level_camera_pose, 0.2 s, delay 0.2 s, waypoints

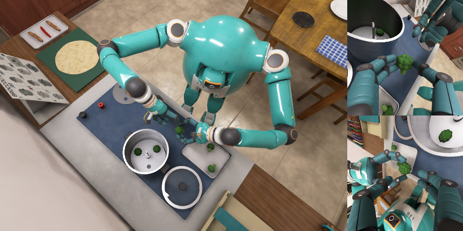R 21 765 299, 55 80 -24, -74 60 31, 53, tips 0 -36 146, 12 35 147, -12 35 146. L 68 816 279, -74 60 30, 6 -39 92, 33, tips 0 25 145, 12 -27 146, -12 -22 146. Base. Camera 1028, 4 92 40, 100 -4 0
R505691325555580476426560531053t500500500i500500500m500500500 L517704320426560530506461592033t500500500i500500500m500500500 B500500500

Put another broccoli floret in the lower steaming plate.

R508695324555580476427560532053 L517704320426560530537499593018t500493498i500508498m500503499 B499500500
